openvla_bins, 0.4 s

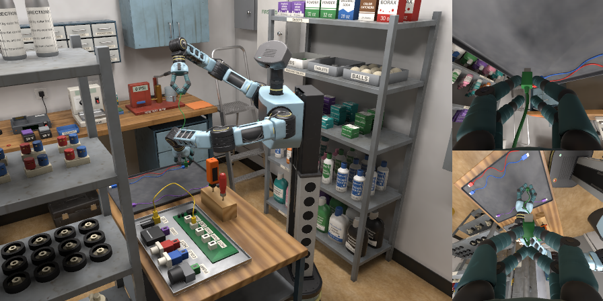R -216 -284 1738, 6 100 -2, 99 -6 9, 10, tips 19 -11 129, 19 14 131, -19 4 130, -19 -5 130. L -203 50 1835, 13 51 85, -99 4 13, 14, tips 18 14 132, 19 -16 132, -19 -13 131, -19 13 131. Base. Camera 884, -2 -91 -40

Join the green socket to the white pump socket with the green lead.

128 128 128 128 128 128 0 128 128 128 128 128 128 128 128 128 128 128 128 128 128 128 128 128 128 34 128 128 128 128 128 128 128 132 128 128 124 128 128 128 128
